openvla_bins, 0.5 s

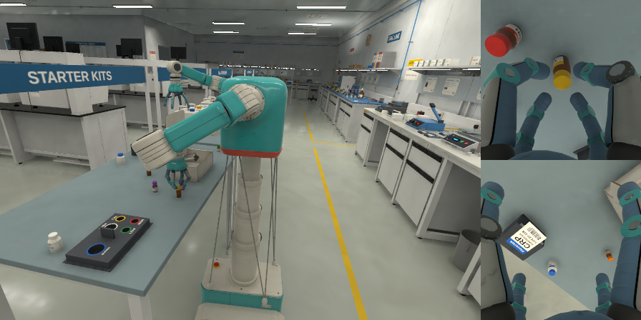R -381 -328 1418, -4 93 36, -9 36 -93, 126, tips 0 -73 123, 72 0 123, 0 72 123, -72 0 123. L -268 105 1020, -4 93 36, 98 10 -16, 36, tips 0 26 122, 24 0 122, 0 -24 122, -24 0 122. Base. Camera 538, 4 -93 -36

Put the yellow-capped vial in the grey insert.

128 128 128 128 128 128 255 128 128 128 128 128 128 128 128 128 128 128 128 128 138 132 128 128 128 80 128 128 128 128 128 128 128 127 128 127 128 128 128 128 128
